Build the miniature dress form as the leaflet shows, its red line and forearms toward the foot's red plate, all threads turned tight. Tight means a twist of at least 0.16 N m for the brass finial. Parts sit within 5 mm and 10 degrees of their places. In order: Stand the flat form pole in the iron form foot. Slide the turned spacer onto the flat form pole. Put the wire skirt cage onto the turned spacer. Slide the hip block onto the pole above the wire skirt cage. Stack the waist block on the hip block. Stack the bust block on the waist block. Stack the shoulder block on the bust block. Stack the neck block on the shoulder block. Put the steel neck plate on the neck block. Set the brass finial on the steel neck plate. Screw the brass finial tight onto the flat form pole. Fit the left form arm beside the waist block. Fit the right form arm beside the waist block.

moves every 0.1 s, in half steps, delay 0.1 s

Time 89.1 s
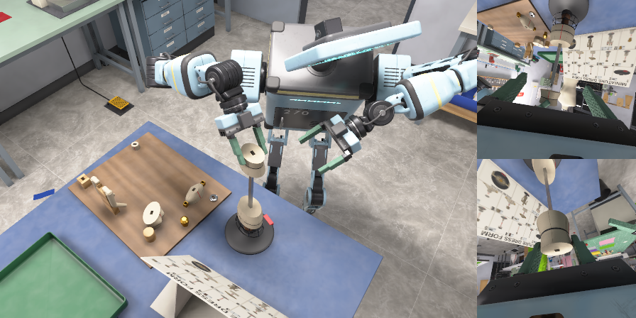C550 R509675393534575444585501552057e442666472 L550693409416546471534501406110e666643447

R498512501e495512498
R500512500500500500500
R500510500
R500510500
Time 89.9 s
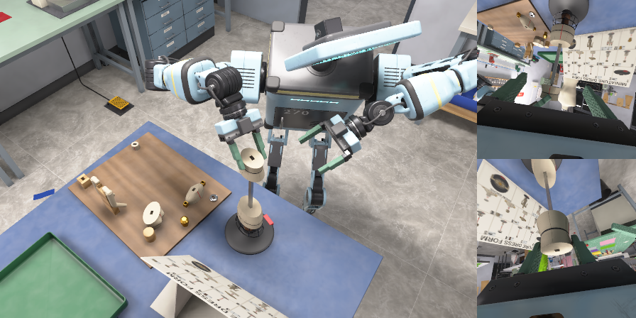C550 R509680393534575444586500552057e440669473 L550693409416546471534501406110e666643446

R500510500
R500510500
R500510500
R500508500
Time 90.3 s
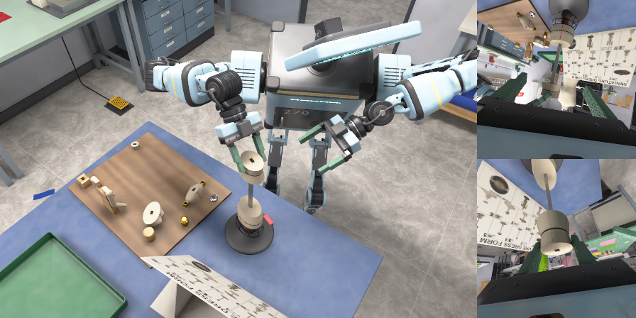C550 R509683393534575444586500552057e440670473 L550693409416546471534501406110e666643446

hold
hold
R501500502
hold
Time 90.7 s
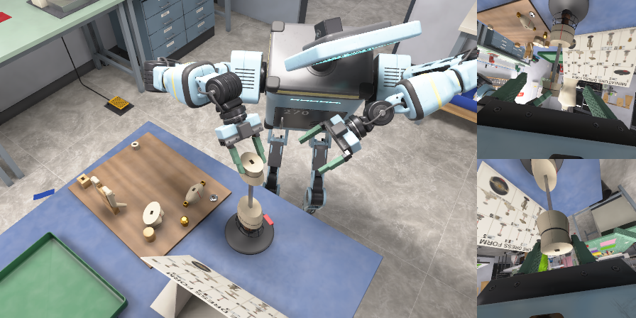C550 R509684393534575444586500552057e439670473 L550693409416546471534501406110e666643446

hold
R500516500
R500534500
R500556500
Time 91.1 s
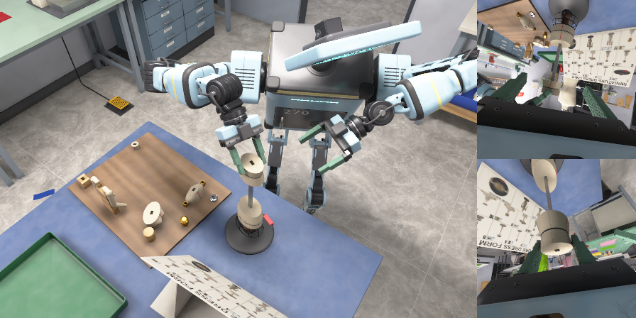C550 R509686393534575444586500552057e439671473 L550693409416546471534501406110e666643446

R500572500e486532503
R500580500e485540501
R500586500
R498586501
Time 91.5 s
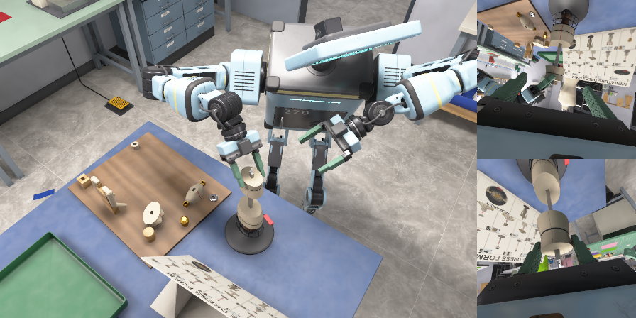C550 R509702393534575444586500552057e436677474 L549693409416546471534501406110e666643446

R500584500
R500578500
R500570500e493532499
R501548502
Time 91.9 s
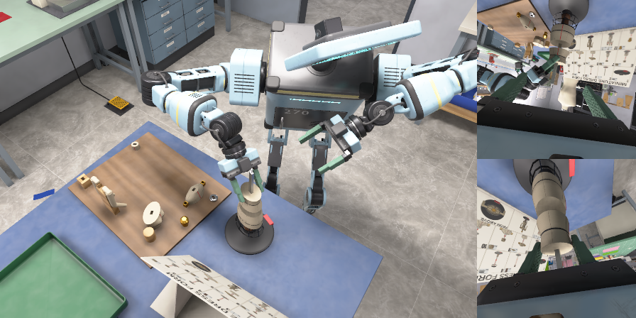C550 R509719393534575444586500552057e434683474 L550693409416546471534501406110e666643446

R500530500500500500515
R500512500
hold
hold
